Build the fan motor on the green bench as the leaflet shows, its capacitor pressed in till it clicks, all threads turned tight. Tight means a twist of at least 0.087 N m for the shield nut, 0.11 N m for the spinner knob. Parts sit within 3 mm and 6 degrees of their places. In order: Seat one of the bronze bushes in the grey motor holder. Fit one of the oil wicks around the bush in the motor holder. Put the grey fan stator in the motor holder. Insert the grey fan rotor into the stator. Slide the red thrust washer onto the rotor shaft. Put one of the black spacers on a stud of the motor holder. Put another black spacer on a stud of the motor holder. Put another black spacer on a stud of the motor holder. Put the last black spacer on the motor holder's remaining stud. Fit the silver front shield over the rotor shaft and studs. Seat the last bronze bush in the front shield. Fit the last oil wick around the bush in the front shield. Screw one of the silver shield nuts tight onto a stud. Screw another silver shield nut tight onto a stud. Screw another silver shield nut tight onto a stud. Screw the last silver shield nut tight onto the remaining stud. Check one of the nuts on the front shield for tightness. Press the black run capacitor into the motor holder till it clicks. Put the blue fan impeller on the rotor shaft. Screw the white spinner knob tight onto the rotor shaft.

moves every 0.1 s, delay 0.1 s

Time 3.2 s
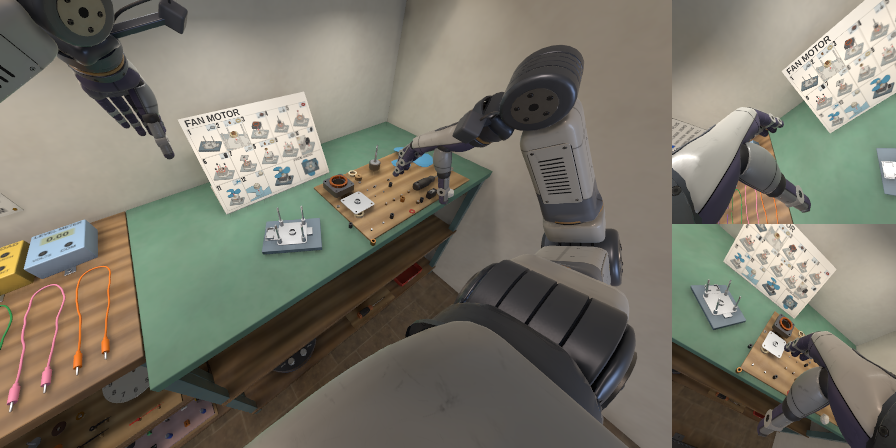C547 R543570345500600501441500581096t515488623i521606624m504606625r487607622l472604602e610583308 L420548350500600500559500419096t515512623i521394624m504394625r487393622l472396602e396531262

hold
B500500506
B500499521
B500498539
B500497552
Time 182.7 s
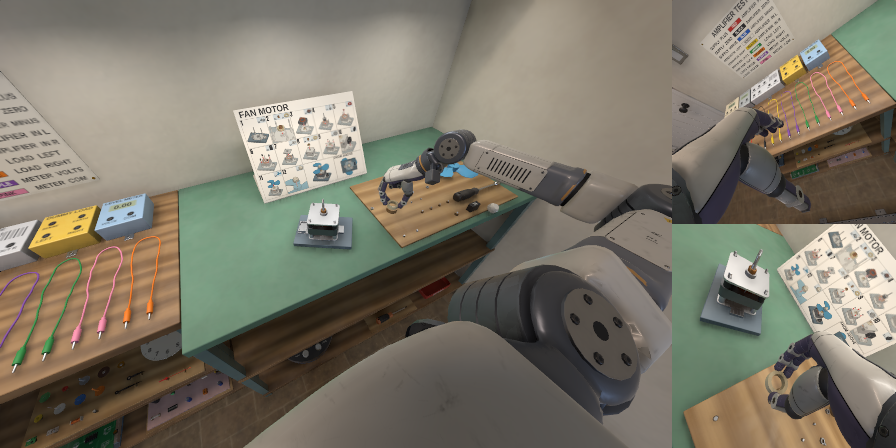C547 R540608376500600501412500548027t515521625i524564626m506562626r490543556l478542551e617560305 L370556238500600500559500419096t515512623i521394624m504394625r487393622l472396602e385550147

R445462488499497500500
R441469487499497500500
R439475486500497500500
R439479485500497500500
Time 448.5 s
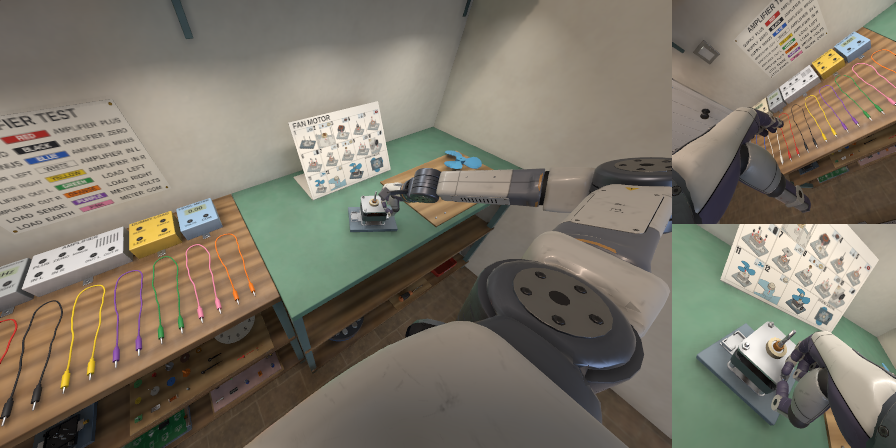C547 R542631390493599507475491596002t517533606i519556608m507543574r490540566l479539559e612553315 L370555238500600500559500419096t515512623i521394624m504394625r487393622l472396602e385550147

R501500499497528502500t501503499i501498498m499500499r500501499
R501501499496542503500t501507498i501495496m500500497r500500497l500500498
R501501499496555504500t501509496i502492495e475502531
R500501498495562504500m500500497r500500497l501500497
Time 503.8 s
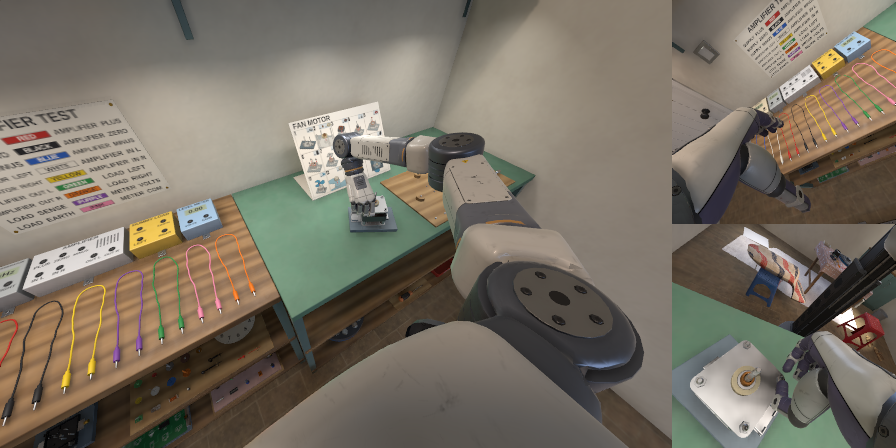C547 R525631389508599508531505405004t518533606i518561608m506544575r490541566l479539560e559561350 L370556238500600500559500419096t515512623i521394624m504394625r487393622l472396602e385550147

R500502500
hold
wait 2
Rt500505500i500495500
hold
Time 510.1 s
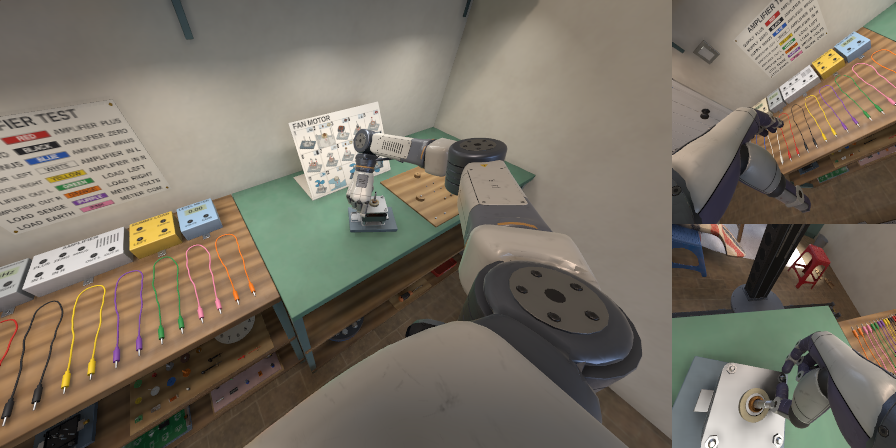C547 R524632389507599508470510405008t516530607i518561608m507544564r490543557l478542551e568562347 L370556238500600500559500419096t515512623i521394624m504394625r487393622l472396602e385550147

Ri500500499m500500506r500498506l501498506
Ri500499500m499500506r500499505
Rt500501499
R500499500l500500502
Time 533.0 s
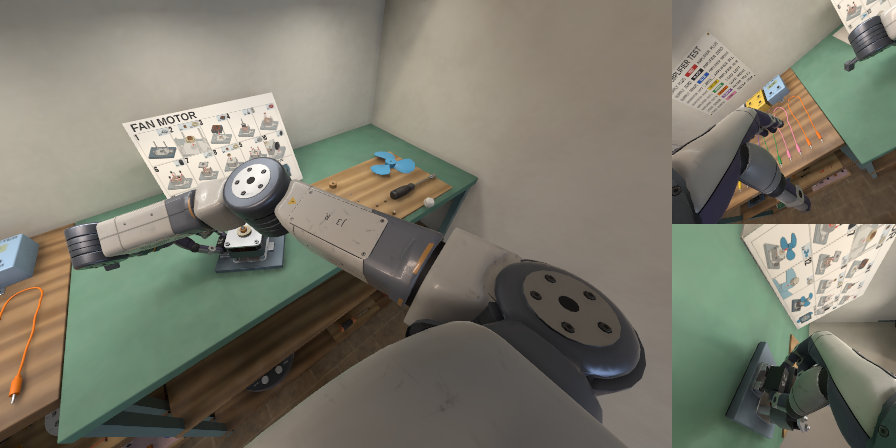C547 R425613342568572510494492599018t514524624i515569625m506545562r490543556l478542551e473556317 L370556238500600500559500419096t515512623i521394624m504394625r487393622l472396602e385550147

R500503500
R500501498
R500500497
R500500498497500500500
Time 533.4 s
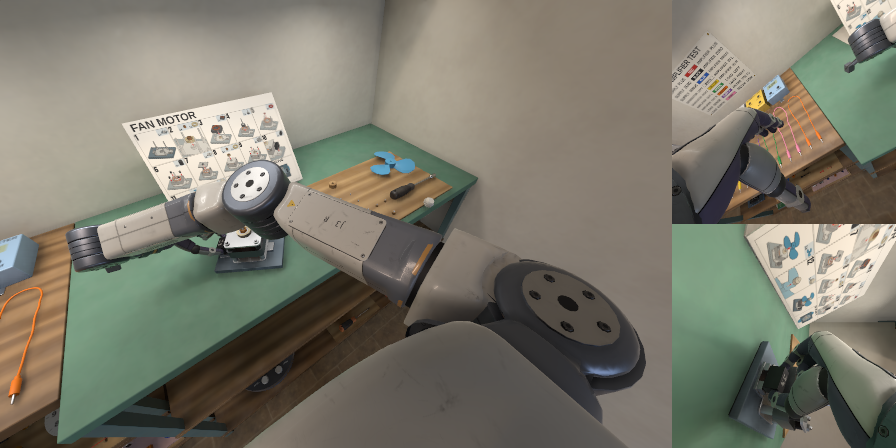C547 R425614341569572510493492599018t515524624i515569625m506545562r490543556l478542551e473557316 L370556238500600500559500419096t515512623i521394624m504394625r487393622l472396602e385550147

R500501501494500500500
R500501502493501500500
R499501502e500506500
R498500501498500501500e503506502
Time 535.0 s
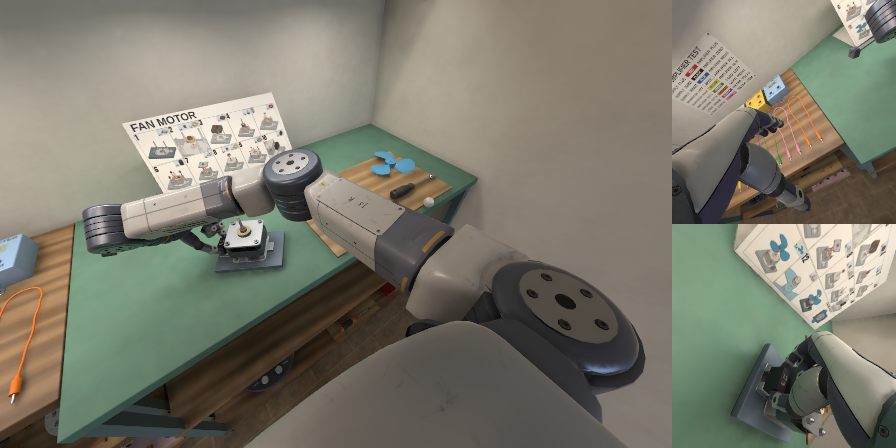C547 R425614342550586504494499600018t514524624i515569625m506545562r490543556l478542551e484559328 L370556238500600500559500419096t515512623i521394624m504394625r487393622l472396602e385550147

hold
R500503500t504531490i505471489
R500504500t505534488i506468487
R500506500t505536487i506466486
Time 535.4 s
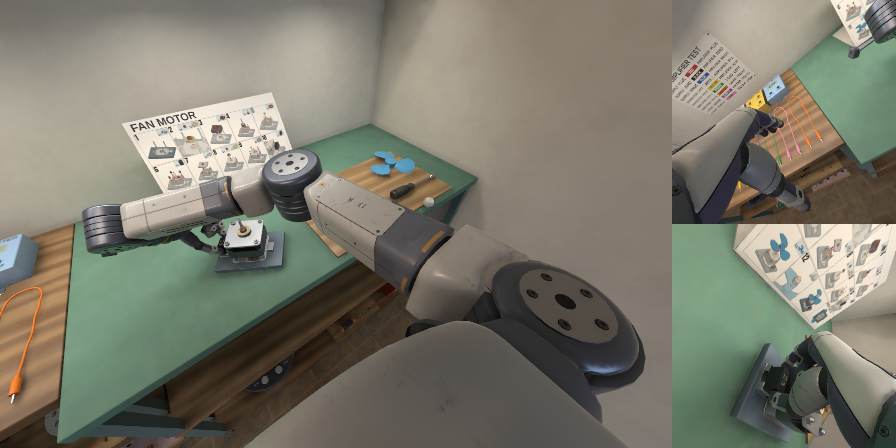C547 R425614342550586504494499600018t514524624i514569625m506545562r490543556l478542551e483559328 L370555238500600500559500419096t515512623i521394624m504394625r487393622l472396602e385550147

R500507500
R500509500t505536486
R500510500
R500510500
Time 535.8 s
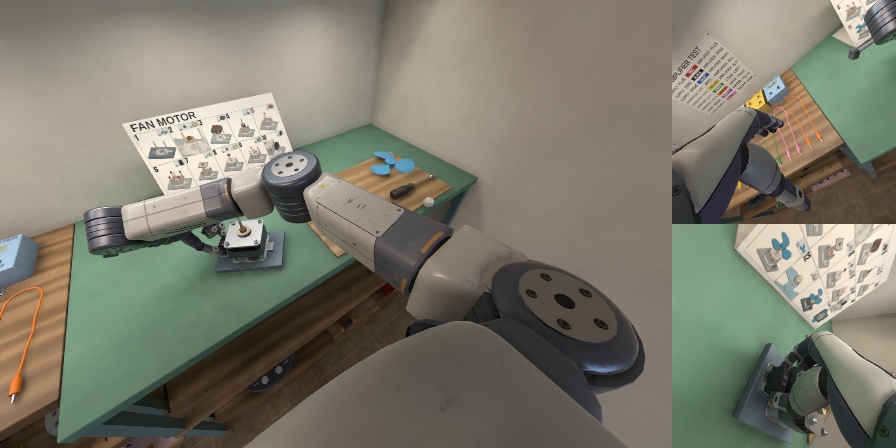C547 R425615342550586504495499600017t512525624i516569625m506545562r490543556l478542551e483559328 L370555238500600500559500419096t515512623i521394624m504394625r487393622l472396602e385550147

R500510500t509535487i505465485
R500510500
R500509500
hold
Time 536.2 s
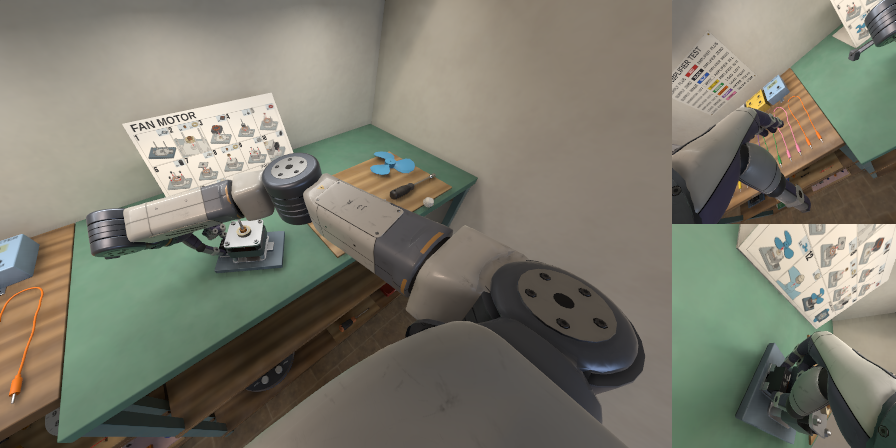C547 R425616342550586504494499600017t512525624i515569625m506545562r490543556l478542551e483560328 L370555238500600500559500419096t515512623i521394624m504394625r487393622l472396602e385550147

hold
R500506501
R500503501
R500501501
R500499500
R500499500
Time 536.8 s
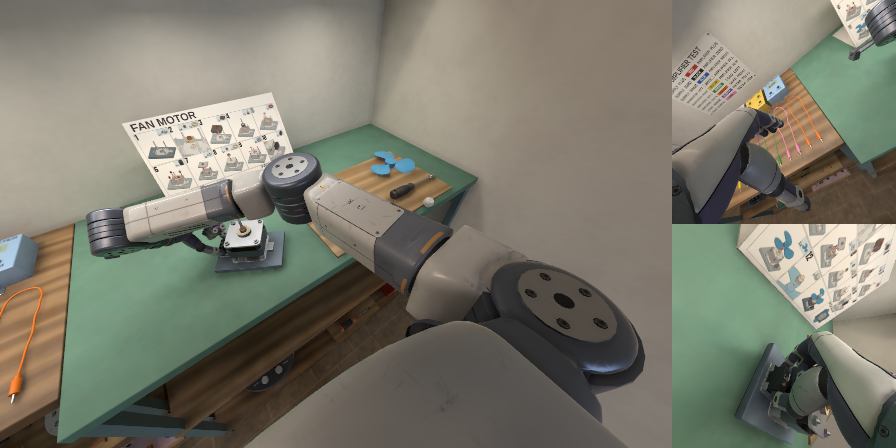C547 R425616342550586504494499600018t513524624i515569625m506545562r490543556l478542551e483560328 L370555238500600500559500419096t515512623i521394624m504394625r487393622l472396602e385550147

R500498500t509536486i506466486
hold
hold
hold
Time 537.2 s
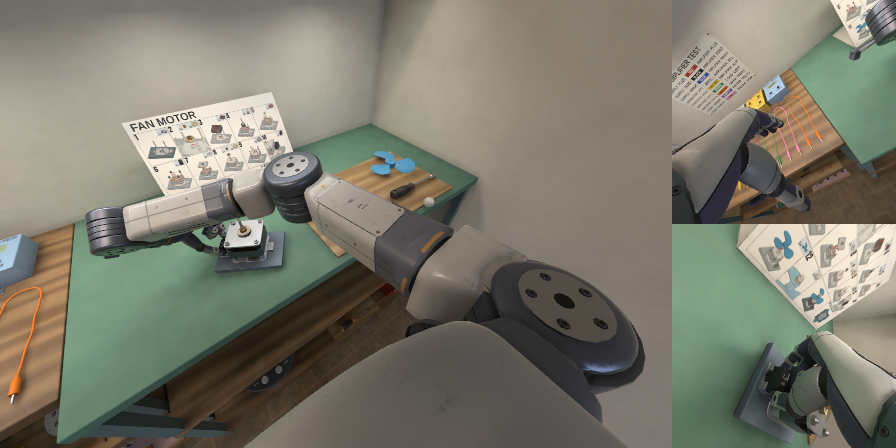C547 R425616341551586504494499600018t515524624i515568625m506545562r490543556l478542551e484560328 L370555238500600500559500419096t515512623i521394624m504394625r487393622l472396602e385550147

Rt503519495i503482495
Rt499500500i501500500
Rt500498500i500502500
Rt500496500i500504500
Rt500492499i499508500m500499503r500499502l500499501
Ri500508500m500499506r500496504l501497503
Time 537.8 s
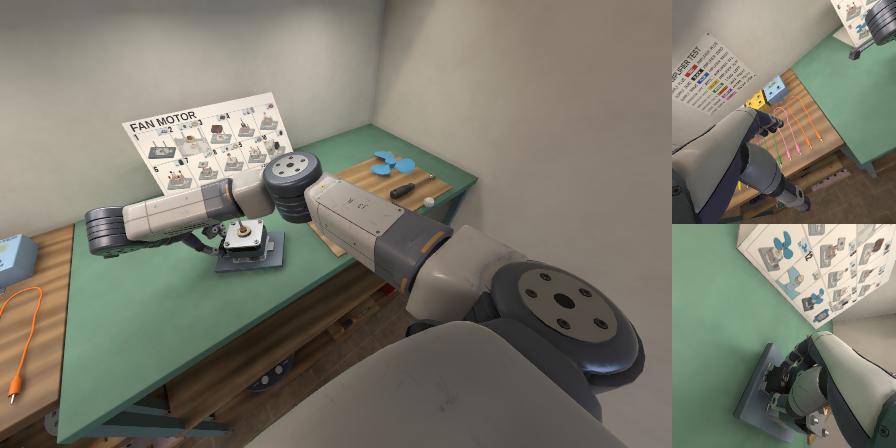C547 R425615341551586503494499600022t515521625i515571625m506545562r490543556l478542551e484560328 L370555238500600500559500419096t515512623i521394624m504394625r487393622l472396602e385550147

Rt500497500i500503500r500499505l501498505
Rm500500506r500499503
Rm500500506r500500506l500500502
Rt500501500m500499505l500501503
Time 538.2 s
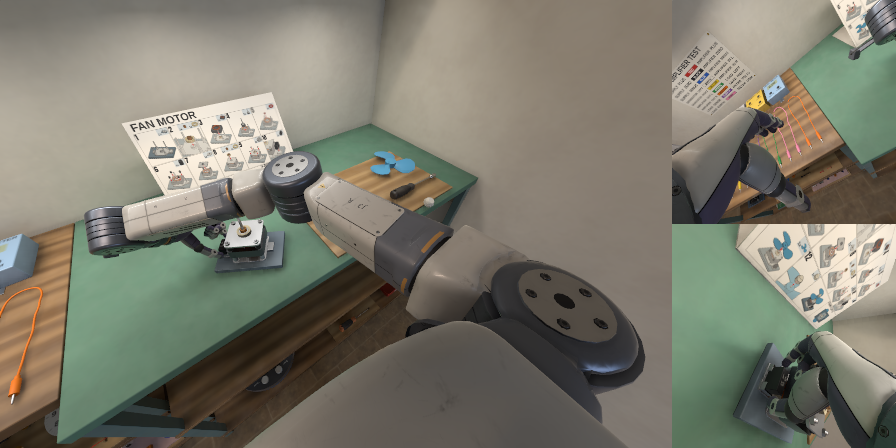C547 R425615341551586503494499600030t514516624i515577625m506544569r490541560l479539555e483560328 L370555238500600500559500419096t515512623i521394624m504394625r487393622l472396602e385550147

R500499500r500499505
R500496500r500500502l500500503
R500489500m500500501e500490501
R500481500
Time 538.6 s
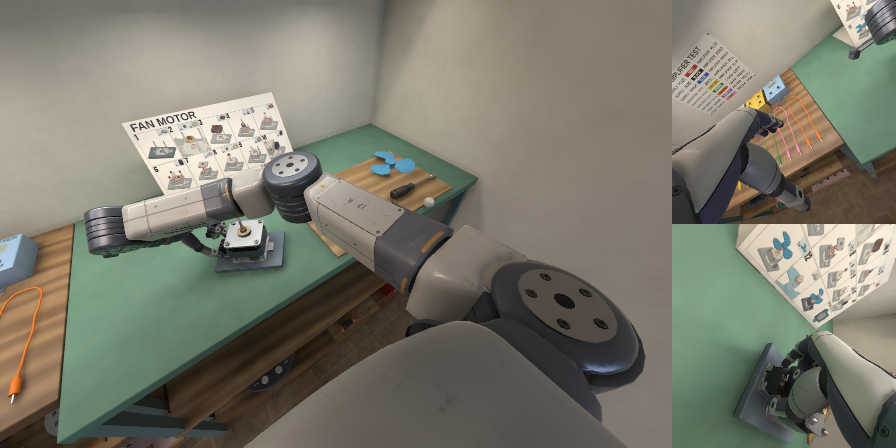C547 R425615341551586503494499600028t515517624i515577625m506543574r490540566l478540558e483559328 L370555238500600500559500419096t515512623i521394624m504394625r487393622l472396602e385550147

R500472501
R500464500e500473501 Le500500501
R500462500e501466500
R499467500e500469498
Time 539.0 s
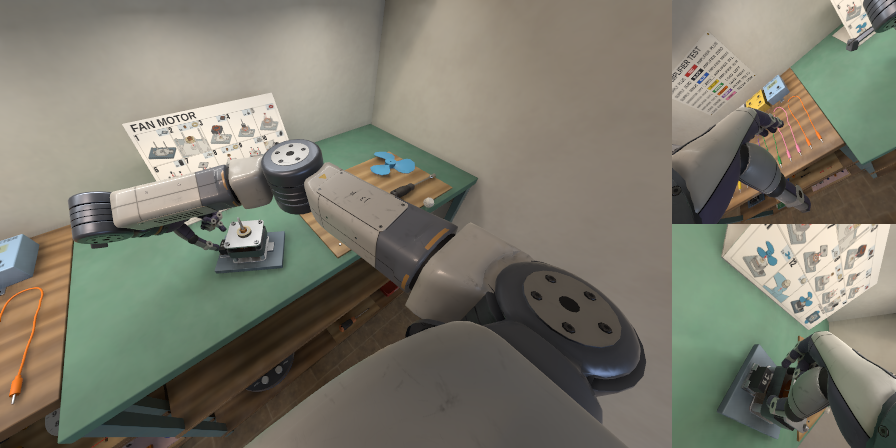C547 R425606342551586503494499600028t515517624i515577625m506543574r490540566l478539559e484553329 L370556238500600500559500419096t515512623i521394624m504394625r487393622l472396602e385550147

R500478500e499480498
R500486500
R500492500
hold
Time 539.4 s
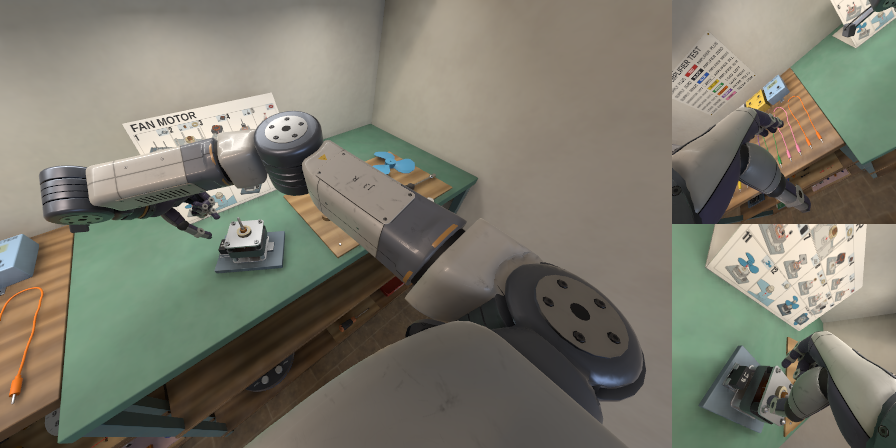C547 R425596342551586503494499600028t515517624i515577625m506543574r490540566l478539559e484544328 L370556238500600500559500419096t515512623i521394624m504394625r487393622l472396602e385550147

hold
hold
R500496500
R500491500
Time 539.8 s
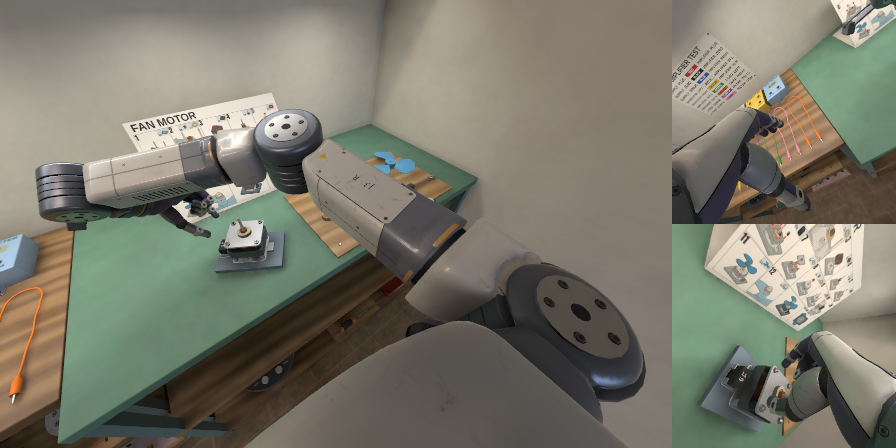C547 R425595342551586503494499600028t515517624i515577625m506543574r490540566l478539559e484543328 L370556238500600500559500419096t515512623i521394624m504394625r487393622l472396602e385550147

R500484500e501485498
R500480500e499481496
R500480500e499482496
R500484500e500487497
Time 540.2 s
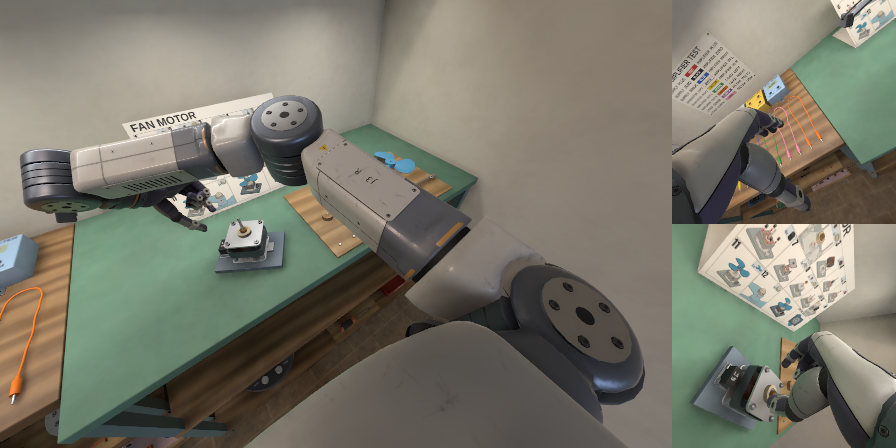C547 R425589341551586503494499600028t515517624i515577625m506543574r490540566l478539559e484539327 L370556238500600500559500419096t515512623i521394624m504394625r487393622l472396602e385550147

R500490501
R500494501
R500497500
hold
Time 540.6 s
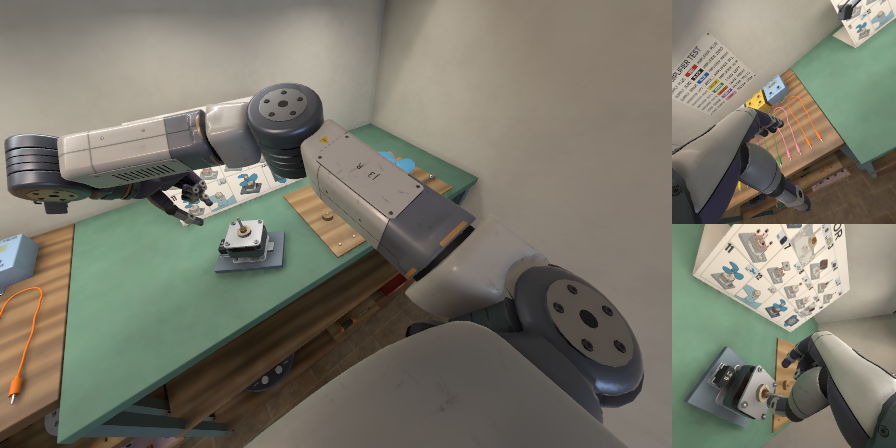C547 R425585342551586503494499600028t515517624i515577625m506543574r490540566l478539559e484535327 L370556238500600500559500419096t515512623i521394624m504394625r487393622l472396602e385550147

hold
hold
B500499500
B500491503
B500476509
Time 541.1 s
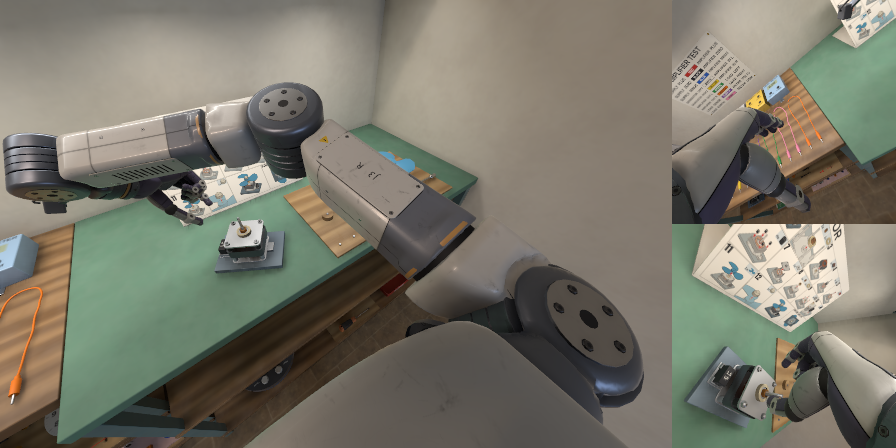C547 R425585342551586503494499600028t515517624i515577625m506543574r490540566l478539559e484535327 L370556238500600500559500419096t515512623i521394624m504394625r487393622l472396602e385550147

B500459516
B499448519
B498444521
B498446520
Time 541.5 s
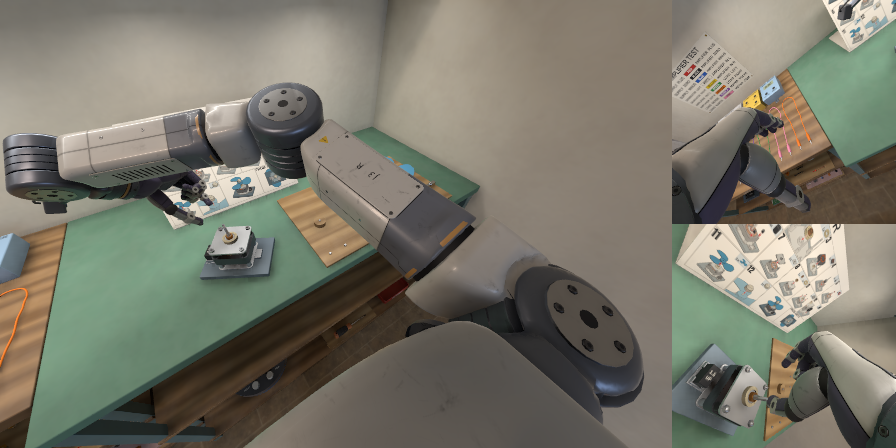C547 R425585342551586503494499600028t515517624i515577625m506543574r490540566l478539559e482535325 L370556238500600500559500419096t515512623i521394624m504394625r487393622l472396602e382550146

B498455517
B498471511
hold
hold
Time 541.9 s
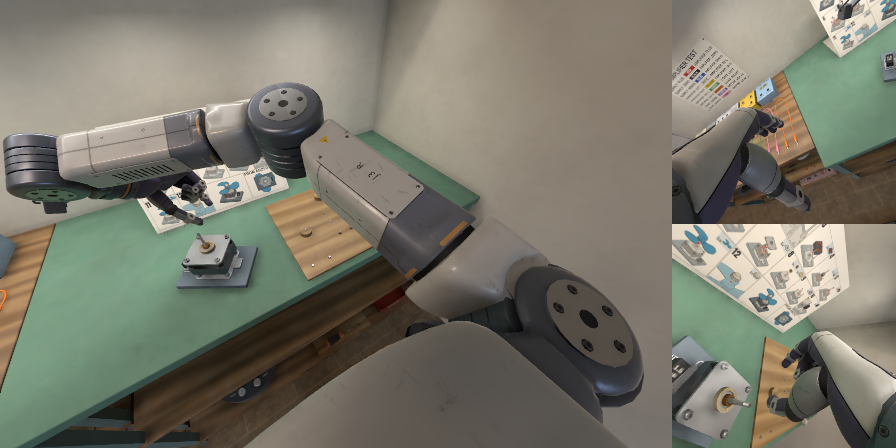C547 R425585341550586503494500600028t515517624i515577625m506543574r490540566l478539559e483535326 L370555238499600500559500419096t515512623i521394624m504394625r487393622l472396602e383550146

hold
hold
hold
hold
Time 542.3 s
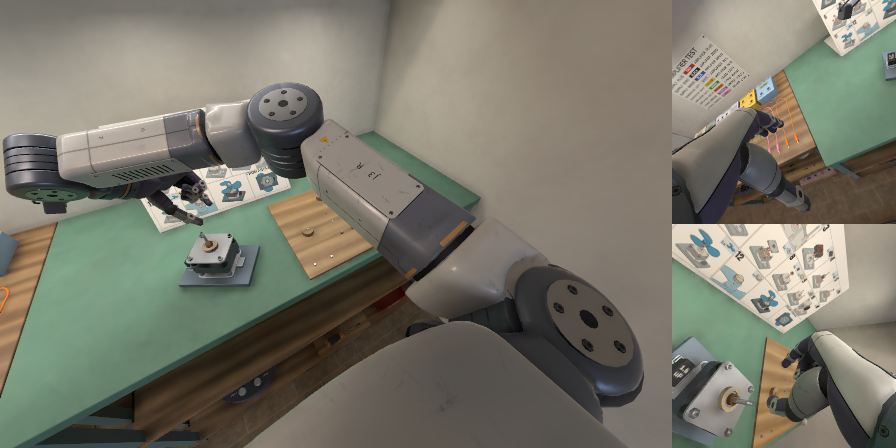C547 R425585342551586503494499600028t515517624i515577625m506543574r490540566l478539559e485535327 L370556238500600500559500419096t515512623i521394624m504394625r487393622l472396602e386550147

hold
hold
hold
hold
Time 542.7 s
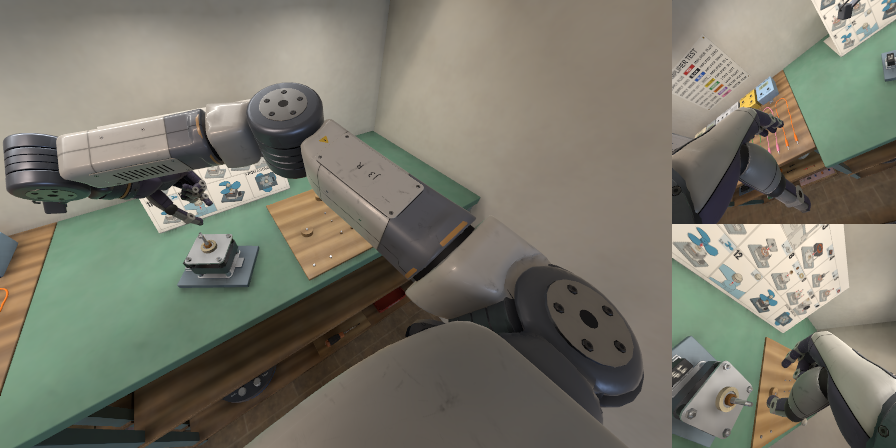C547 R425585342551586503494499600028t515517624i515577625m506543574r490540566l478539559e484535327 L370556238500600500559500419096t515512623i521394624m504394625r487393622l472396602e385550147

Rt500499500i500501500
R502497501t500495500i500505500
R504493503500499501500
R510490507500498502500e513485508
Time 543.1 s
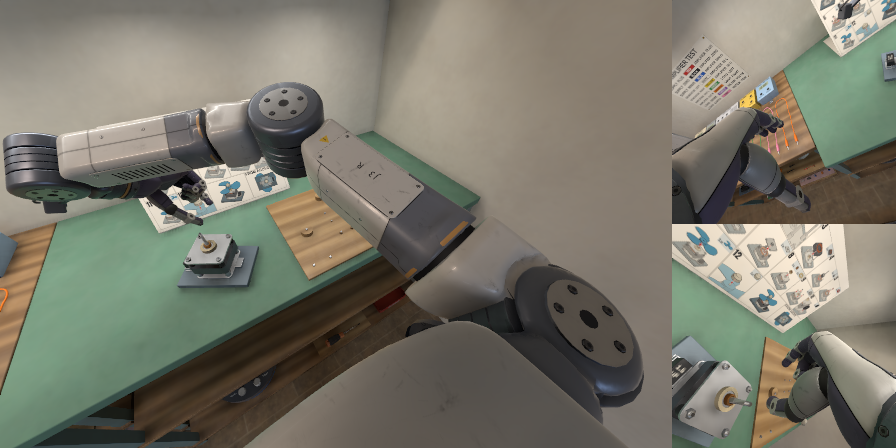C547 R426584342551586503494499600032t514515624i515579625m506543574r490540566l478539559e484535327 L370556238500600500559500419096t515512623i521394624m504394625r487393622l472396602e385550147

R518491513500497502500e522478512
R531493522500495503500e538470519
R542496529499493505500e553474528
R551498535498491506500e567487536
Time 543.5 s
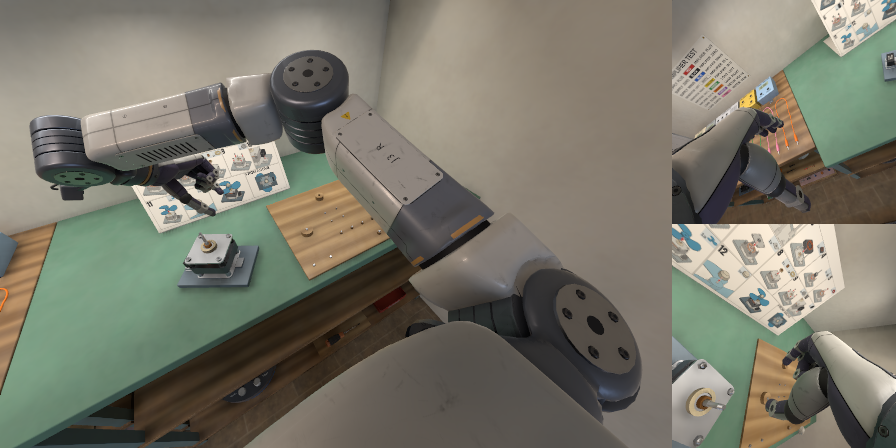C547 R434581348548588506489499599035t514512624i515581625m506543574r490540566l478539559e492528331 L370556238500600500559500419096t515512623i521394624m504394625r487393622l472396602e385550147

R557500539498490507500e576498537
R558503541498490507500e581503531
R559504542498490507500e583504523
R559504541498490507500e584509516
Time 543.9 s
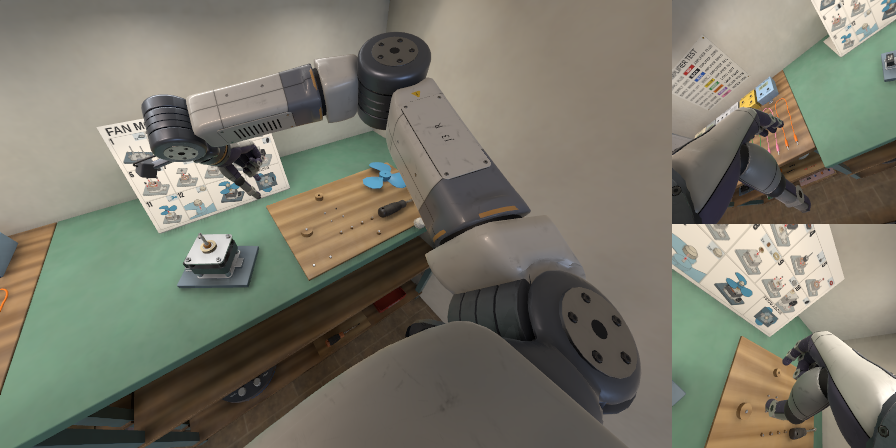C547 R454582362538592510476500597035t514512624i515581625m506543574r490540566l478539559e520524344 L370556238500600500559500419096t515512623i521394624m504394625r487393622l472396602e385550147

R559504541498490507500e584512509
R559506542498490507500e582515501
R558507542497490507500e579518494
R559508542497490507500e574523489
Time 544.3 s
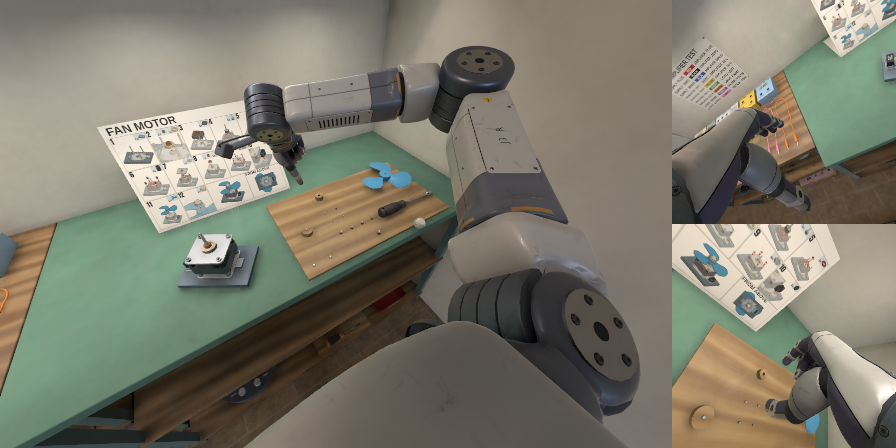C547 R476584378528595512464500593035t514512624i515581625m506543574r490540566l478539559e551528348 L370556238500600500559500419096t515512623i521394624m504394625r487393622l472396602e385549147

R559507541497490507500e569524484
R559508541497490506500e563523480
R559509542497490507500e554522478
R559510543496490507500
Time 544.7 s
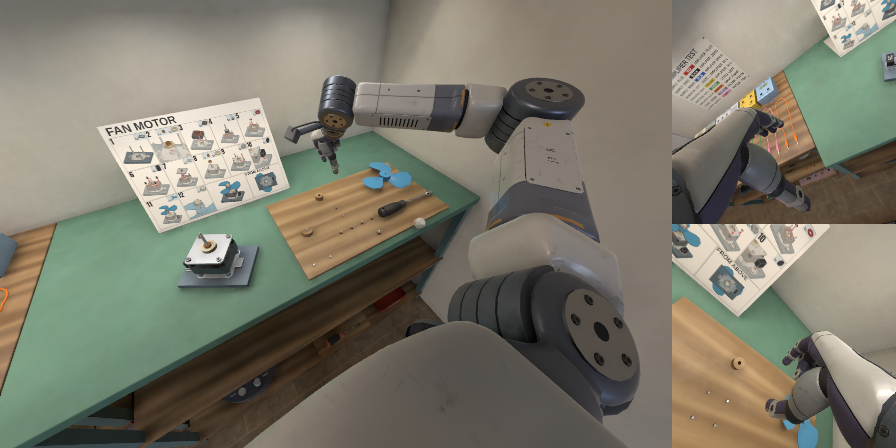C547 R498587393519598510451500587035t514512624i515581625m506543574r490540566l478539559e578537342 L370556238500600500559500419096t515512623i521394624m504394625r487393622l472396602e385550147

R559512542496490506500
R558512542496490506500
R558515541496490506500
R557518541496490506500
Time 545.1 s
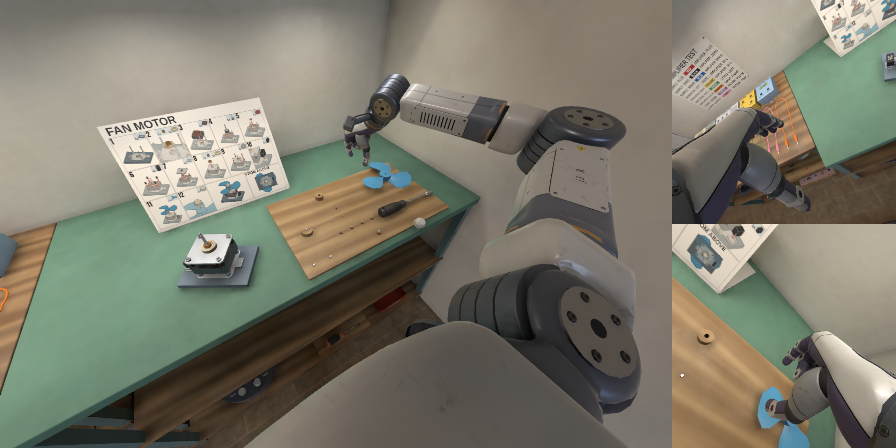C547 R519591409510599507441501580035t514512624i515581625m506543574r490540566l478539559e592544335 L370556238500600500559500419096t515512623i521394624m504394625r487393622l472396602e385550147

R556522540496490505500
R550527537497490505500e495506504
R542530531498492504500e490504508
R530531522499494503500
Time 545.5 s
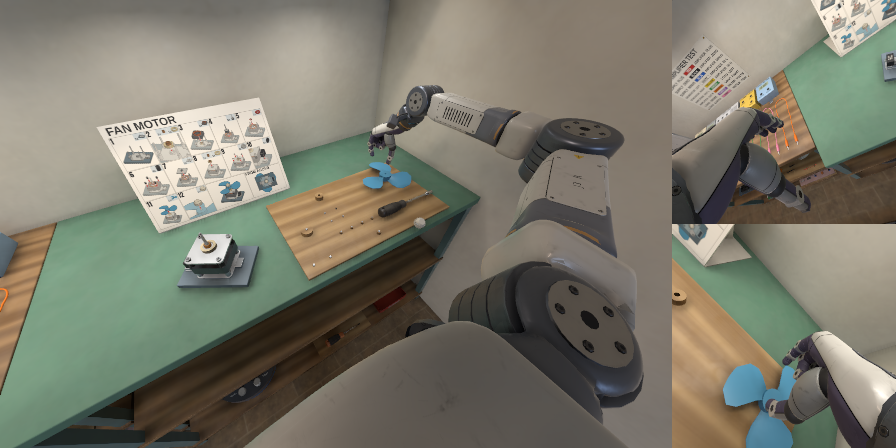C547 R539600423502600502431500572035t514512624i515581625m506543574r490540566l478539559e594548334 L370556238500600500559500419096t515512623i521394624m504394625r487393622l472396602e385550147

R518529513499496501500
R508523506
R503516502
R501510500500500500500
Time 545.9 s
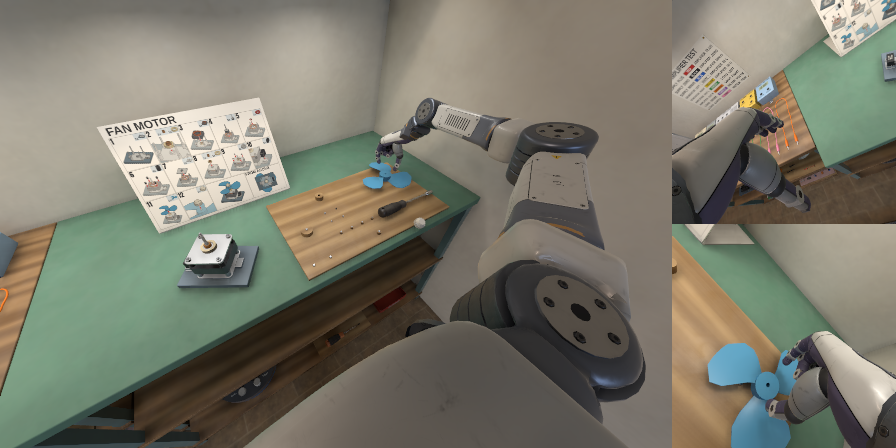C547 R546611428500600500428500569035t514512624i515581625m506543574r490540566l478539559e591550337 L370556238500600500559500419096t515512623i521394624m504394625r487393622l472396602e385550147

R500506500
hold
hold
R500500500
hold
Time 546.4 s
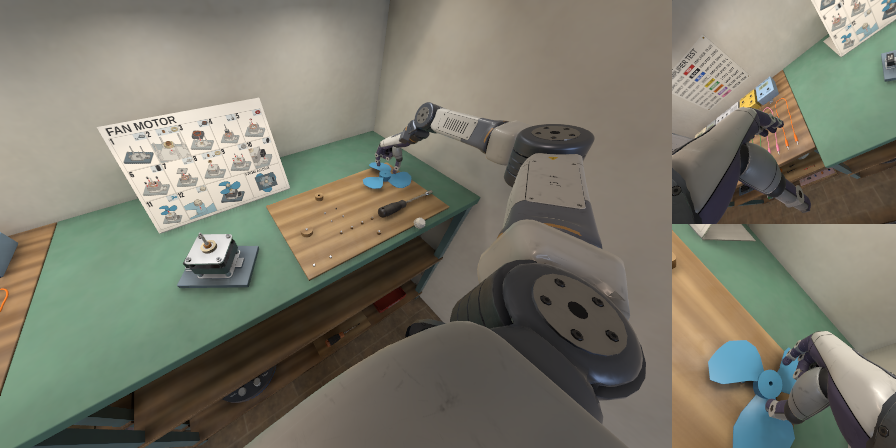C547 R546613428500600500428500569035t514512624i515581625m506543574r490540566l478539559e590551337 L370556238500600500559500419096t515512623i521394624m504394625r487393622l472396602e385550147

hold
R500504499500499500500
R500508498
R500512498
R500512499
R500511500
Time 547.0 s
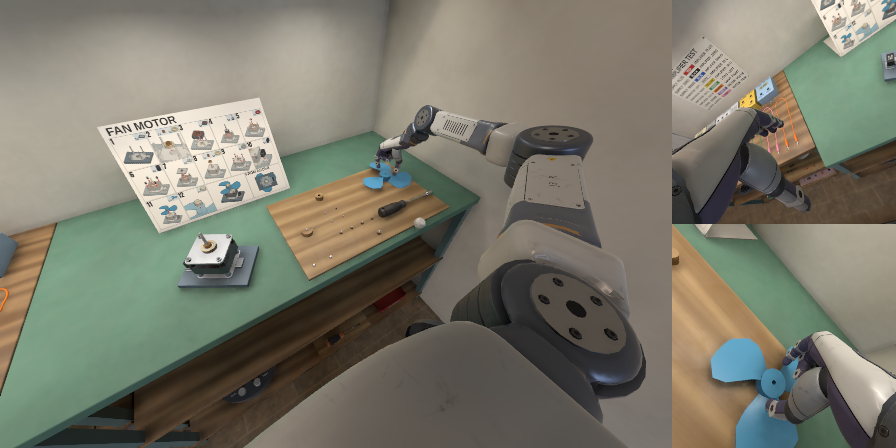C547 R546615428500600500427500568035t514512624i515581625m506543574r490540566l478539559e590552337 L370556238500600500559500419096t515512623i521394624m504394625r487393622l472396602e385550147

R500508501
R500506500
hold
R501505500499499500500t501501500
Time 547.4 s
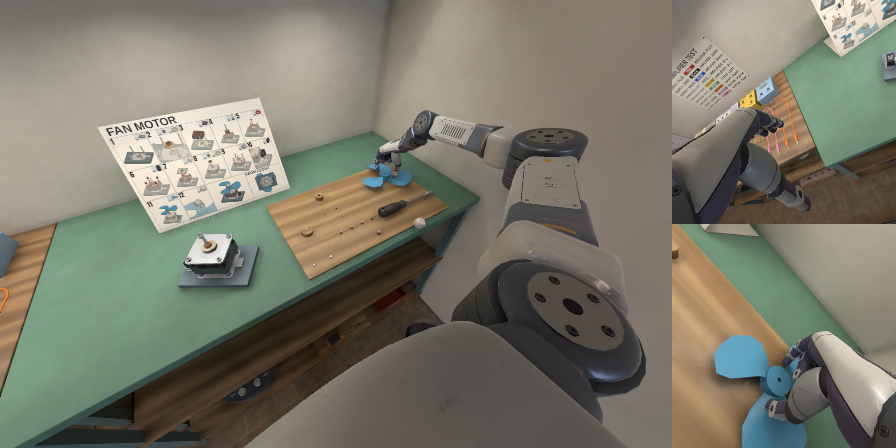C547 R546618428500600501427499568036t514512624i515582625m506543574r490540566l478539559e590553338 L370556238500600500559500419096t515512623i521394624m504394625r487393622l472396602e385550147

Ri501499500
hold
hold
Rt500505500i500495500
hold
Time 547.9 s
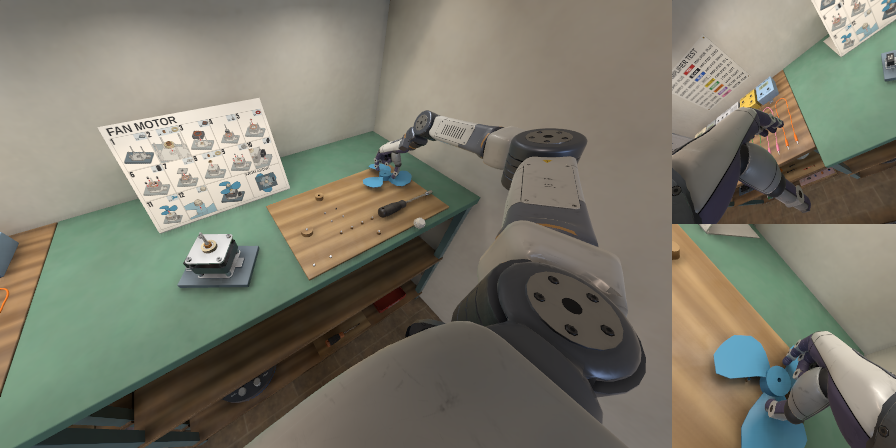C547 R546618428499600501427499568036t515512624i515581625m506543574r490540566l478539559e590553338 L370556238500600500559500419096t515512623i521394624m504394625r487393622l472396602e385550147

Rt500505500
Rt500504500i501495500
Rt500504500
Ri501500500
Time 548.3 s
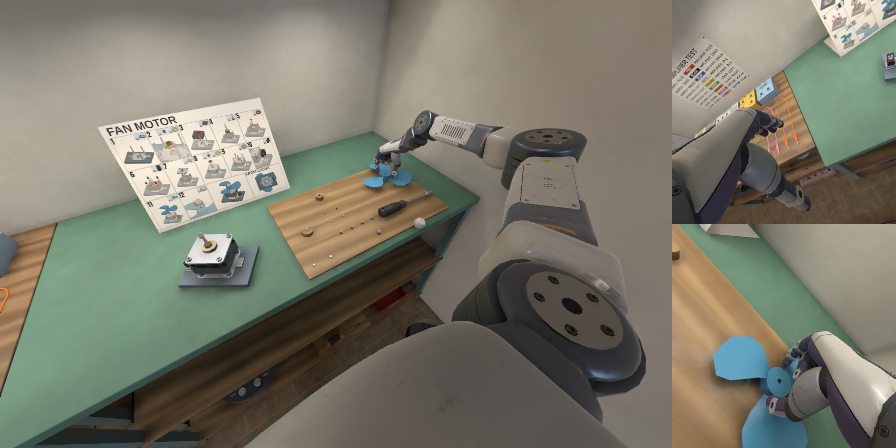C547 R546618428499600501426499568030t516517624i514580625m506543574r490540566l478539559e590553338 L370556238500600500559500419096t515512623i521394624m504394625r487393622l472396602e385550147

Rt499504500
hold
Rt499504500
Rt500501500i501497501
Rt500506499i501492500m500500498r500500499l501500499
Rt500512498i501486499m500500497r500500497l501500497
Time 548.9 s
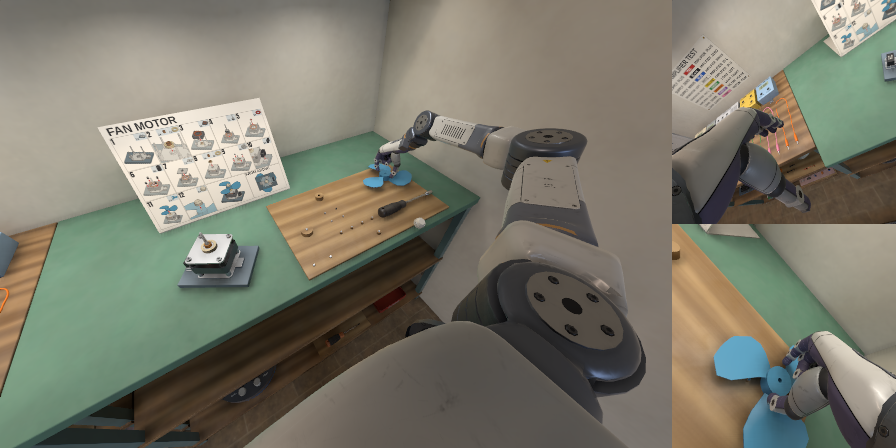C547 R546618428499600501427499568028t515520625i515581625m506543574r490540566l478539559e590553338 L370556238500600500559500419096t515512623i521394624m504394625r487393622l472396602e385550147

Rt501514497i502484498m500500497
Rt501514497i501486498m500500497r500500497
Rt501515497m500500497r500500497l501501498
Rm500500497l501501498
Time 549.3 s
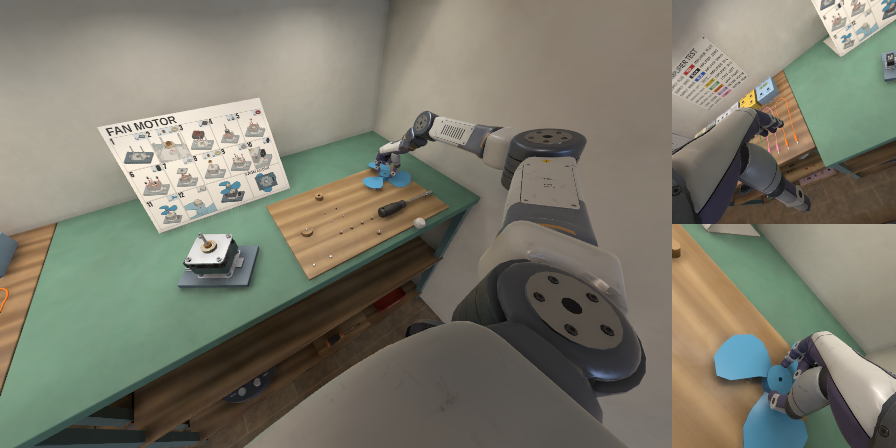C547 R546618428500600500426500568022t516523624i515575625m506544570r490540563l479539556e590553338 L370556238500600500559500419096t515512623i521394624m504394625r487393622l472396602e385550147

Rm500500497r500500497l500501498
hold
R500501500m500500497r500501497l500500498
R500499500
R500496500m500500497r500501498l500501498
